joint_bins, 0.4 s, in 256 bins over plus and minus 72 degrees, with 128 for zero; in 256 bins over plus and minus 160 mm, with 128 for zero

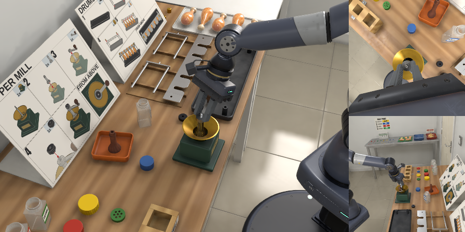R joints 52 17 91 19 60 -58, 377 -309 156, 36 -1 -93, -3 -100 0, 24. Torso joints 440. Camera 975 278 976, -46 -54 -70, -76 64 0

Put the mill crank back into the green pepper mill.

128 128 128 128 128 128 102 128
